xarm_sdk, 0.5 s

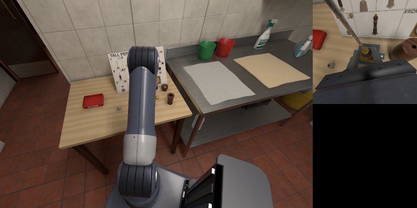R 342 -543 81, 62 -35 -70, -50 -87 0, 38. Camera -32 78 745, 23 -62 -75, -93 -35 0
arm.set_servo_cartesian([342.4, -543.0, 80.8, -180.0, -45.2, -29.9])
arm.set_gripper_position(291)

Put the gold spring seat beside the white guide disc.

arm.set_servo_cartesian([353.7, -549.7, 72.9, -180.7, -45.3, -29.4])
